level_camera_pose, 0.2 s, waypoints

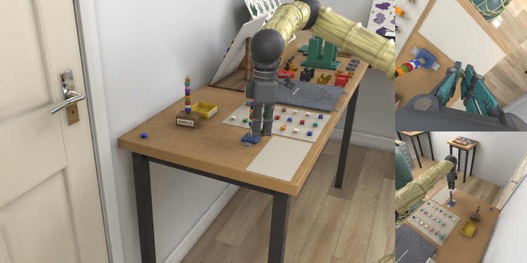R 174 474 1007, 0 100 0, -7 0 -100, 11. Base. Camera 569, 0 43 90, 100 1 0
R544619502500600500493500400011 B500500500

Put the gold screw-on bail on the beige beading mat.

R544629496500600500493500400000
